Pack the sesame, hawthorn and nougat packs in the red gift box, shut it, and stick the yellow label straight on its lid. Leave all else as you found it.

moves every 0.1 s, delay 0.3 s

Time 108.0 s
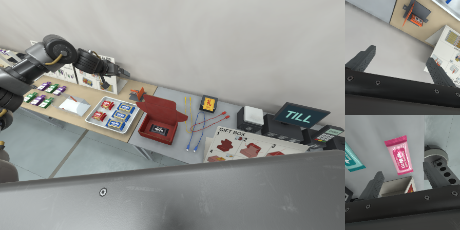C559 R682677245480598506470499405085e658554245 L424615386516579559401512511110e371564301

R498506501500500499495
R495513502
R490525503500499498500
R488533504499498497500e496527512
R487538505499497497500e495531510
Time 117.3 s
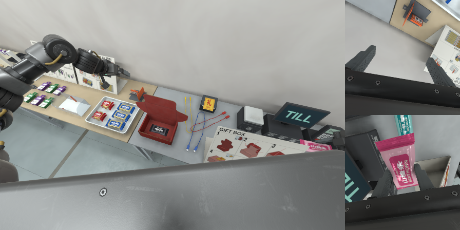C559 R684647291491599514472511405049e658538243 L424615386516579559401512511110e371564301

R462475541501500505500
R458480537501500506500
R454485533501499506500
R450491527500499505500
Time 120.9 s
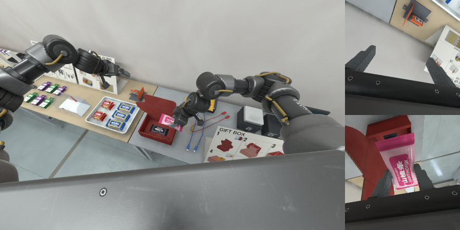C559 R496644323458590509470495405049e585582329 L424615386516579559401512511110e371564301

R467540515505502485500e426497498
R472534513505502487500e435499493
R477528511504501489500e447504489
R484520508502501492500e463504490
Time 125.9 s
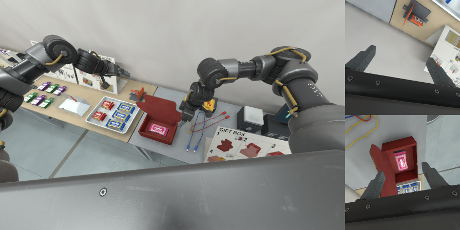C559 R515637325471596499472490405080e592562332 L424615386516579559401512511110e371564301

R562498518501500498500e551494469
R562498518e545492469
R562498518501500498500e540491469
R562499516e538493467
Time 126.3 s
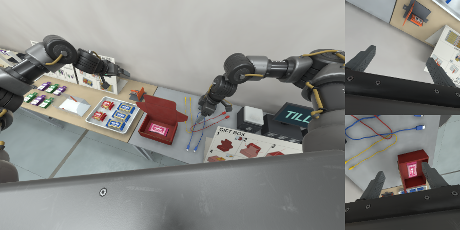C559 R542636332473596500473492404080e618559319 L424615386516579559401512511110e371564301

R562499513e536494465
R562501506501500499500e534495464
R561501500
R561503493
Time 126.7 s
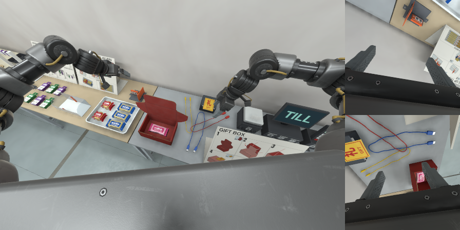C559 R566636338475597500473493404080e633556306 L424616386516579558401512511110e371564301

R562505488501501499500
R561506483
R561506481
R561506480
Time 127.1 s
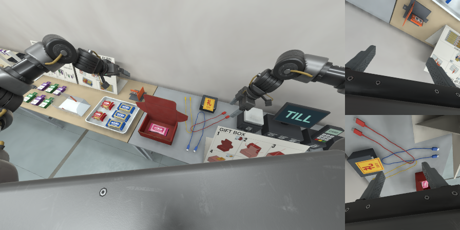C559 R589637336475597501472494404080e645555291 L424615386516579559401512511110e371564301

R561505480501500499500
R561505480
R561506480
R561506480501501500500
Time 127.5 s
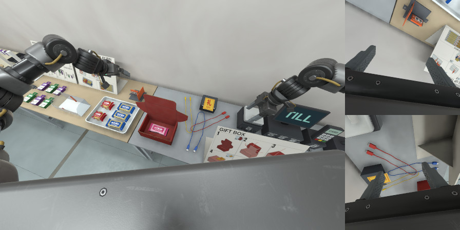C559 R612639328476597502472495404080e653554274 L424615386516579559401512511110e371564301

R561507480
R560508479501500499500
R559510478500500498500
R558513477500500497500
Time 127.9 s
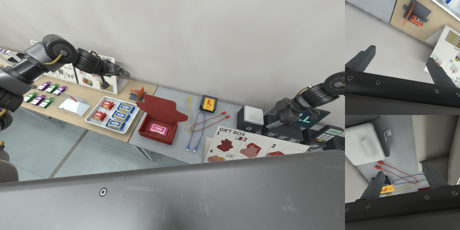C559 R635641320476597504471497404080e657553261 L424615386516579559401512511110e371564301

R558516476500500496500
R556519475499499496500
R556520473499499495500
R554523473499499494500
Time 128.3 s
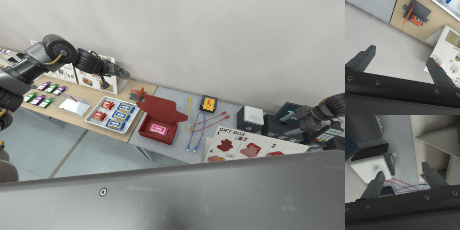C559 R657646312478597504472498404080e658553255 L424615386516579559401512511110e371564301

R552526471499499493500
R548530470499499492500
R544533469498500490500
R538536469498500489500
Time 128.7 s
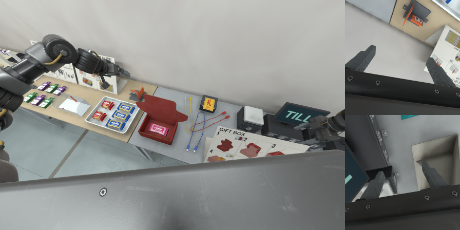C559 R678654301484599502473498404080e657554255 L424615386516579559401512511110e371564301

R534538469498500488500
R527535473499500489500
R521530477499500490500
R514522483499500493500
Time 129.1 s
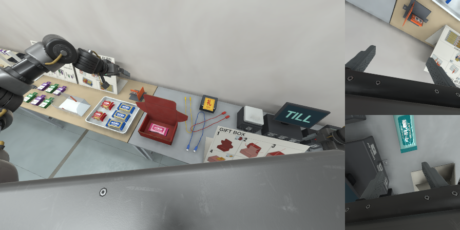C559 R693668289497600499473499404080e657558257 L424615386516579559401512511110e371564301

R509515489499500495500
R505508494
hold
hold
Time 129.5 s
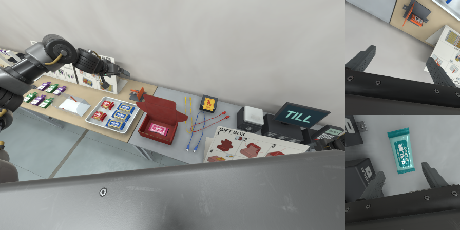C559 R700677282507600498474500404080e656562259 L424615386516579559401512511110e371564301

hold
R500506500
R501513500
R501525500
R503533500
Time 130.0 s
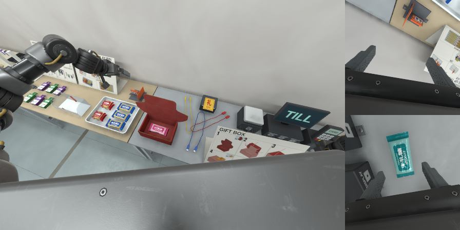C559 R700678281508600498473500404080e656563259 L424615386516579559401512511110e371564301

R503537500
R503535500
R502528500
R501521499
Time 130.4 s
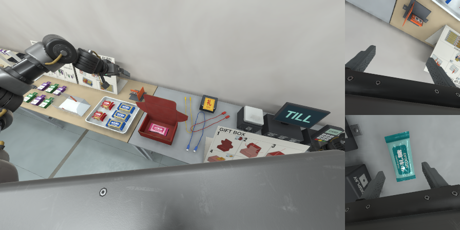C559 R701688281508600497473499404080e653574264 L424615386516579559401512511110e371564301

R501514499
R501509499
R501505500
hold
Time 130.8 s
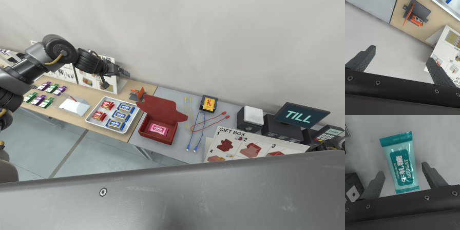C559 R702698281507600497473499404080e648586266 L424615386516579559401512511110e371564301

hold
R500499500500500499469
hold
hold
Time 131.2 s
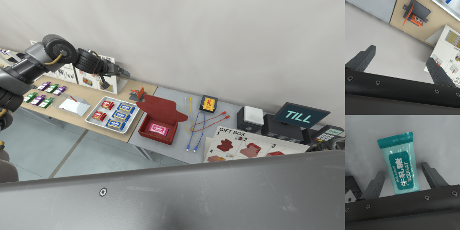C559 R702700281508600497473500404080e647589266 L424615386516579559401512511110e371564301

hold
R500500500500500500497
hold
hold
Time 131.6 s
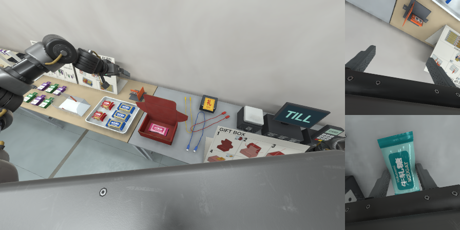C559 R702700281509600497473500404049e647588266 L424615386516579559401512511110e371564301

R499497500
R499492500
R500484500
R501476500500500500503
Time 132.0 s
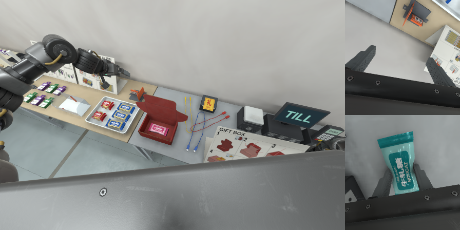C559 R702699281509600497473500404047e647588266 L424615386516579559401512511110e371564301

R500470499
R500468499
R500473500500500501497
R500480500
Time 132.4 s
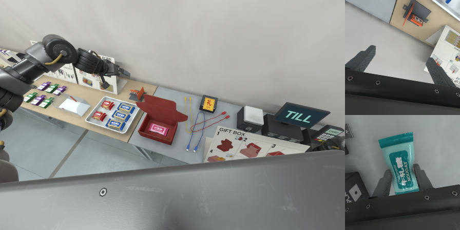C559 R702692281509600497473500404050e652577265 L424615386516579559401512511110e371564301

R499490500
R500496500
hold
hold
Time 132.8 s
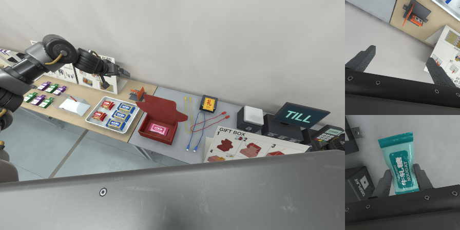C559 R702683281508600497473500404047e655569262 L424615386516579559401512511110e371564301

hold
hold
hold
R498495502501500501500
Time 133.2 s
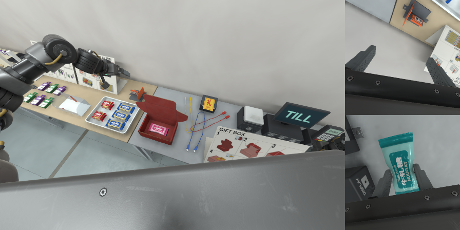C559 R702683281508600497473500404047e655569262 L424615386516579559401512511110e371564301

R495489505501500502500
R492480509502500503500
R488472513502500505500
R485462517502500507500
R481456521503500509500
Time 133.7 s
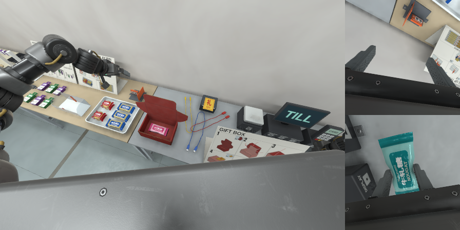C559 R700680283506600499473500404047e655566261 L424615386516579559401512511110e371564301

R477452524503500509500
R474452525503500510500
R468456525503500510500
R463462524502501510500
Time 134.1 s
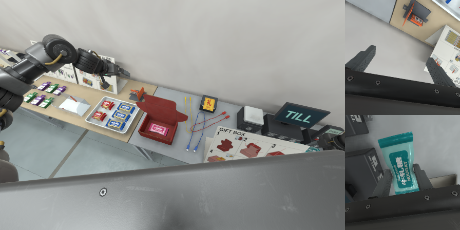C559 R694664290497600503473502404047e657557255 L424615386516579559401512511110e371564301

R456471523501501509500
R451477523501501509500
R445484522501500508500
R442489522500500507500
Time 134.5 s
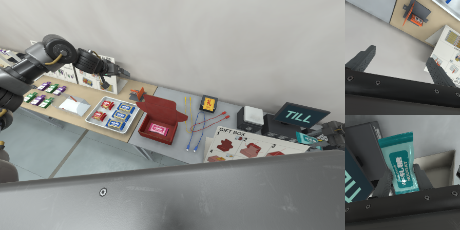C559 R683651298486599506473502404047e658553252 L424615386516579559401512511110e371564301

R439492521500500505500
R440493520500501504500
R439493520
R440494520
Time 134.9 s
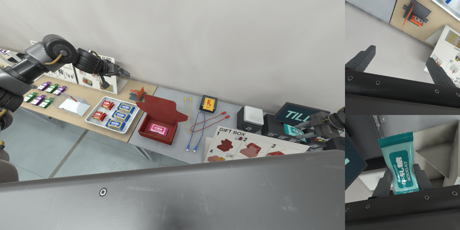C559 R663645307477597507472500404047e658551250 L424615386516579559401512511110e371564301

R440494520
R440494520
R440495520500500501500
R441495519e494506530
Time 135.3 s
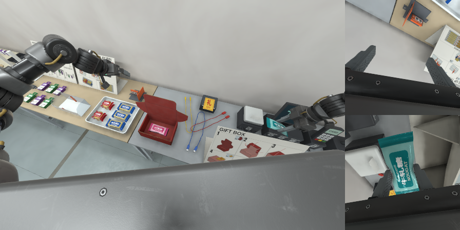C559 R637642316475597507471500404047e658552254 L424615386516579559401512511110e371564301

R441495519e492505534
R441494519e489503538
R441494519e486505541
R440494519500500500500
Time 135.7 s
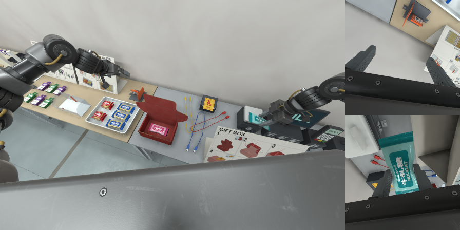C559 R615641324475596507471500404047e655555265 L424615386516579559401512511110e371564301

R440495518
R441495516
R441496511
R440498506
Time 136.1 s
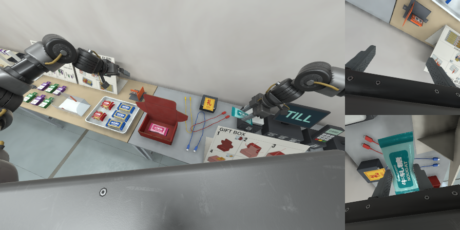C559 R592638331475597507471500404047e649556282 L424615386516579559401512511110e371563301

R439500499500500501500
R440501493499501501500
R441502487
R440503484499500501500e460507538
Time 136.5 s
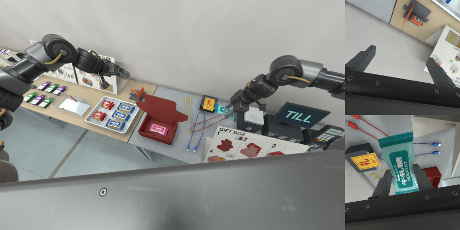C559 R570637334475597507471500404047e638559299 L424615386516579559401512511110e371563301

R440504481499500501500e455506538
R440504481499500501500e451506537
R440504481499500501500e444499537
R440504482499500501500e440499534
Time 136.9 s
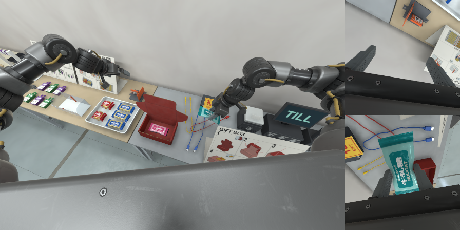C559 R547639329474596506470498405047e624563314 L424615386516579559401512511110e371564301

R441503482e438501530
R441505482e436507525
R443508486499501499500e433501522
R445513491500501498500e429497517
